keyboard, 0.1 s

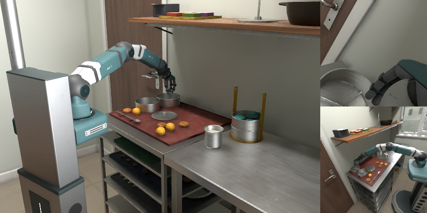R 51 533 1887, 1 99 15, 58 -13 80, 15, tips 15 32 124, 21 62 125, 4 62 125. Base. Camera 636, -1 32 95, 100 2 0

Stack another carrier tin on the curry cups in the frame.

> a7 f4 w8 q1
